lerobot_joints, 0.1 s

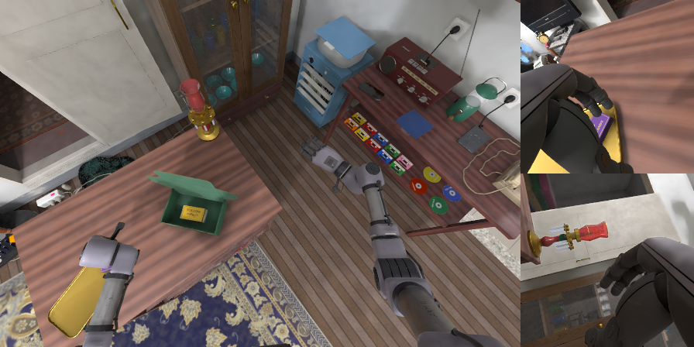R joints 11 19 71 110 -48 -137, 592 -238 172, 83 23 -50, 12 81 57, 50, tips 15 14 124, 23 79 125, 5 79 125, -14 79 122, -35 80 109. L joints -22 30 100 -6 -73 86, 301 517 108, -4 -5 -100, -30 -95 6, 68, tips 15 -5 124, 24 -88 125, 5 -88 125, -14 -88 122, -37 -88 109. Torso joints 688. Base. Camera 216 -5 925, 36 -3 -93, -9 -100 0
{"right_j1.pos": 11.1, "right_j2.pos": 19.2, "right_j3.pos": 71.2, "right_j4.pos": 110.3, "right_j5.pos": -48.5, "right_j6.pos": -136.7, "right_grip.pos": 52, "right_thumb_x.pos": 15.2, "right_thumb_y.pos": 14.4, "right_thumb_z.pos": 124.1, "right_index_x.pos": 23.4, "right_index_y.pos": 79.0, "right_index_z.pos": 125.3, "right_middle_x.pos": 5.0, "right_middle_y.pos": 79.2, "right_middle_z.pos": 125.1, "right_ring_x.pos": -13.7, "right_ring_y.pos": 79.4, "right_ring_z.pos": 121.8, "right_little_x.pos": -35.0, "right_little_y.pos": 80.2, "right_little_z.pos": 109.2, "left_j1.pos": -22.0, "left_j2.pos": 29.7, "left_j3.pos": 100.1, "left_j4.pos": -6.2, "left_j5.pos": -73.2, "left_j6.pos": 86.0, "left_grip.pos": 71, "left_thumb_x.pos": 15.3, "left_thumb_y.pos": -5.0, "left_thumb_z.pos": 124.1, "left_index_x.pos": 24.2, "left_index_y.pos": -88.1, "left_index_z.pos": 125.3, "left_middle_x.pos": 5.0, "left_middle_y.pos": -88.3, "left_middle_z.pos": 124.8, "left_ring_x.pos": -14.5, "left_ring_y.pos": -88.4, "left_ring_z.pos": 121.6, "left_little_x.pos": -36.8, "left_little_y.pos": -88.5, "left_little_z.pos": 109.3, "t1.pos": 687.6, "forward.pos": 0.0, "left.pos": 0.0, "turn_left.pos": 0.0}

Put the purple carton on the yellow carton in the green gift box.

{"right_j1.pos": 11.1, "right_j2.pos": 19.2, "right_j3.pos": 71.2, "right_j4.pos": 110.3, "right_j5.pos": -48.4, "right_j6.pos": -136.7, "right_grip.pos": 52, "right_thumb_x.pos": 15.3, "right_thumb_y.pos": 14.3, "right_thumb_z.pos": 124.0, "right_index_x.pos": 23.3, "right_index_y.pos": 79.1, "right_index_z.pos": 125.2, "right_middle_x.pos": 5.0, "right_middle_y.pos": 79.6, "right_middle_z.pos": 125.4, "right_ring_x.pos": -14.0, "right_ring_y.pos": 79.2, "right_ring_z.pos": 121.8, "right_little_x.pos": -35.1, "right_little_y.pos": 80.2, "right_little_z.pos": 109.2, "left_j1.pos": -20.8, "left_j2.pos": 32.5, "left_j3.pos": 93.8, "left_j4.pos": -4.6, "left_j5.pos": -77.2, "left_j6.pos": 100.6, "left_grip.pos": 71, "left_thumb_x.pos": 15.1, "left_thumb_y.pos": -4.8, "left_thumb_z.pos": 124.2, "left_index_x.pos": 24.4, "left_index_y.pos": -87.5, "left_index_z.pos": 125.3, "left_middle_x.pos": 5.0, "left_middle_y.pos": -88.5, "left_middle_z.pos": 124.8, "left_ring_x.pos": -14.6, "left_ring_y.pos": -88.6, "left_ring_z.pos": 121.6, "left_little_x.pos": -36.5, "left_little_y.pos": -88.0, "left_little_z.pos": 109.5, "t1.pos": 687.6, "forward.pos": 0.2, "left.pos": 0.0, "turn_left.pos": 0.0}
